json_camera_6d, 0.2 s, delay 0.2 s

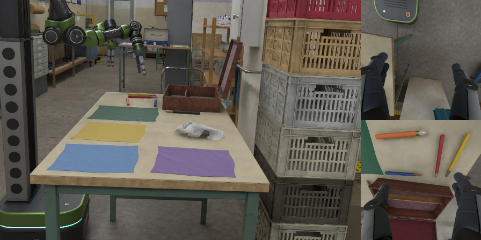R -204 -265 2125, 16 96 25, -20 -21 96, 126, tips 0 -75 146, 12 74 147, -12 74 147. L -434 -359 2457, -4 97 24, -11 -25 96, 126, tips 0 75 145, 12 -74 147, -12 -74 147. Base. Camera 1286, 5 -97 -25
{"right": {"position": [-0.204, -0.265, 2.125], "rotation": [-0.967, 0.201, -0.159, -0.201, -0.214, 0.956], "gripper": 0.126, "thumb": [0.000, -0.075, 0.146], "index": [0.012, 0.074, 0.147], "middle": [-0.012, 0.074, 0.147]}, "left": {"position": [-0.434, -0.359, 2.457], "rotation": [-0.993, -0.015, -0.114, -0.107, -0.248, 0.963], "gripper": 0.126, "thumb": [0.000, 0.075, 0.145], "index": [0.012, -0.074, 0.147], "middle": [-0.012, -0.074, 0.147]}, "base": [0.000, 0.000, 0.000]}

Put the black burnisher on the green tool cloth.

{"right": {"position": [-0.204, -0.264, 2.125], "rotation": [-0.966, 0.202, -0.159, -0.201, -0.213, 0.956], "gripper": 0.126, "thumb": [0.000, -0.075, 0.146], "index": [0.012, 0.074, 0.147], "middle": [-0.012, 0.074, 0.147]}, "left": {"position": [-0.433, -0.359, 2.456], "rotation": [-0.993, -0.016, -0.115, -0.107, -0.248, 0.963], "gripper": 0.126, "thumb": [0.000, 0.075, 0.145], "index": [0.012, -0.074, 0.147], "middle": [-0.012, -0.074, 0.147]}, "base": [0.068, -0.101, -0.043]}
